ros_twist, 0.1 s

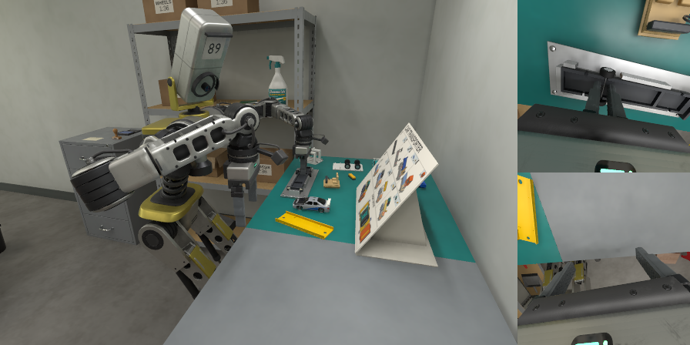R 301 -355 969, 0 0 -100, 0 -100 0, 110. L 401 234 834, 1 0 -100, -14 -99 0, 13. Base. Camera 460 -941 1294, -20 91 -37, 98 20 -4

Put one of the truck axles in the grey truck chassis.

right_twist: {linear: {x: 0.000, y: 0.000, z: 0.000}, angular: {x: 0.00, y: 0.00, z: 0.00}}
right_gripper: {position: 0.110}
left_twist: {linear: {x: 0.004, y: 0.003, z: 0.028}, angular: {x: 0.01, y: -0.01, z: 0.05}}
left_gripper: {position: 0.013}
cmd_vel: {linear: {x: 0.000, y: 0.000}, angular: {z: 0.00}}
